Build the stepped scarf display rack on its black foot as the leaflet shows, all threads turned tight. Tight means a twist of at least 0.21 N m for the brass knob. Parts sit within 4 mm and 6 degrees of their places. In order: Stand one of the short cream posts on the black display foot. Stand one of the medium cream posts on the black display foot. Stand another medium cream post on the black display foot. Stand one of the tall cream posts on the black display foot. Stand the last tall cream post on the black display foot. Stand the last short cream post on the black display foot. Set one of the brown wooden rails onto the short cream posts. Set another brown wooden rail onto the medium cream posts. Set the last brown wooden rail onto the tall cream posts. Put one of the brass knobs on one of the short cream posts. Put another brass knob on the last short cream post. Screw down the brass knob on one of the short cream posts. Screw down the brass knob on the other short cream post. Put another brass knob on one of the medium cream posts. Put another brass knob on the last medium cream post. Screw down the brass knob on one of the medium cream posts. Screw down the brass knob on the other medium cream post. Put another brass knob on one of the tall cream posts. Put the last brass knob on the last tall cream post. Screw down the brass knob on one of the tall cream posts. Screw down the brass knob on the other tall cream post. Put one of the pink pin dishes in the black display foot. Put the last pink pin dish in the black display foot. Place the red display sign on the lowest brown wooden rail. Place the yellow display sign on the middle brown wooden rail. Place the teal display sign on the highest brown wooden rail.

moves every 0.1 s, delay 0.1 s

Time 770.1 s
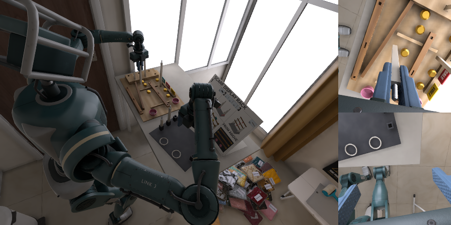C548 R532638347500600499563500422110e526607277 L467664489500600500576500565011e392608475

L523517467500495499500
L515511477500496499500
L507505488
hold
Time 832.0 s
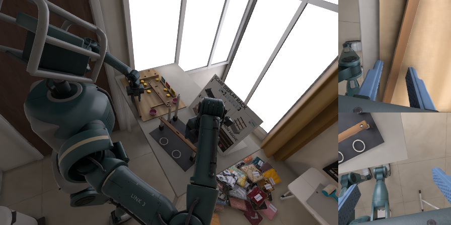C548 R536638330500600500548500412110e518607262 L459712466500600500595500531036e394625484

L507497502
L507497502
L507497502
L507498503
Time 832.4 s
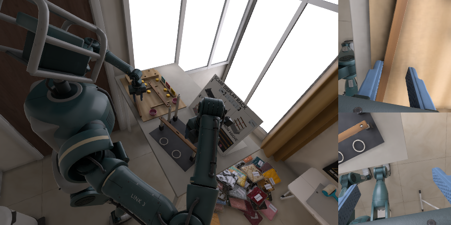C548 R536638330500600500548500412110e518607262 L463710467500600500595500531036e396624484

L506499503
L503497501
L500494500
L495490498
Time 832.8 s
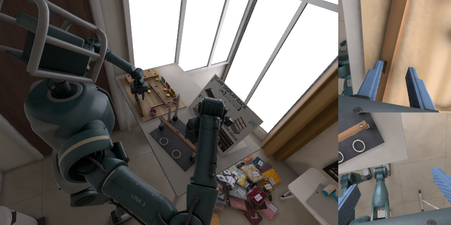C548 R536638330500600499548500412110e518607262 L465709468500600500595500531036e398624484

L491488497
L493491498
hold
hold
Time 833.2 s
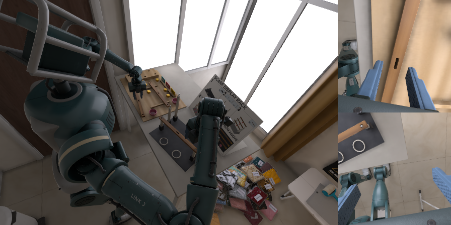C548 R536638330500600500548500412110e518607262 L462705467500600500595500531036e394623484

hold
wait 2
L499500500
hold
hold
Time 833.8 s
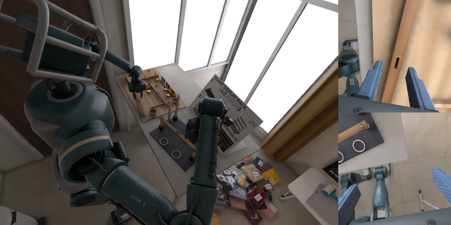C548 R536638330500600500548500412110e518607262 L462705467500600500595500531036e394623484

L500501501
hold
L500500500
L501496499
L504491499
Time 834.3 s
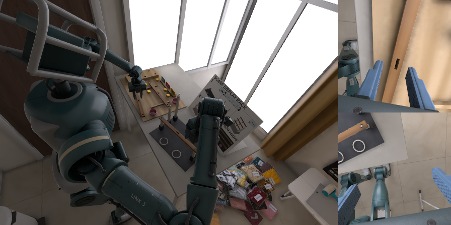C548 R536638330500600500548500412110e518607262 L462705467500600500595500531036e394623484

L504490500499499499500
L502495500
L500499500500500500500
hold
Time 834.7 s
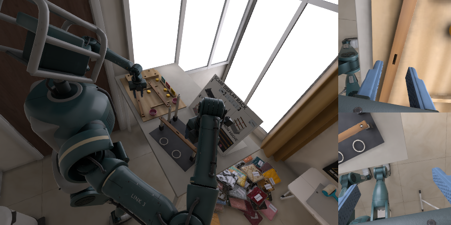C548 R536638330500600500548500412110e518607262 L463702467501600499595499532036e394622484

hold
L500513500
L500525500
L500528500
